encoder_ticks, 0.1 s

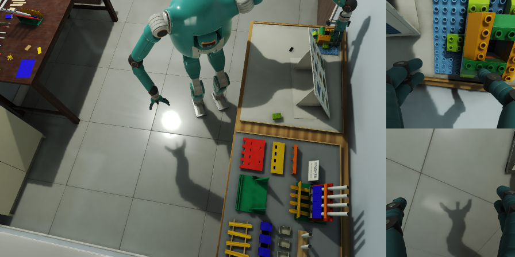R joints 8 44 -59 59 -150 17 132, 72 -419 339, 0 -1 -100, 1 100 -1, 126, tips 0 -75 146, 12 74 147, -12 74 147. L joints 106 116 -122 67 -52 64 112, 310 730 873, 10 -4 -99, -88 46 -11, 79, tips 0 48 145, 12 -48 146, -12 -47 147. Torso joints 426. Base. Camera 1244 -280 2304, -42 3 -91, 28 95 -10
2142,2546,1375,2715,341,2245,3547,126,0,-75,146,12,74,147,-12,74,147,3252,3363,657,2807,1457,2772,3322,79,0,48,145,12,-48,146,-12,-47,147,426,0,0,2048

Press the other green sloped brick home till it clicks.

2138,2547,1383,2725,332,2254,3550,126,0,-75,146,12,74,147,-12,74,147,3231,3337,621,2790,1513,2739,3287,80,0,49,145,12,-48,146,-12,-48,147,425,0,0,2048
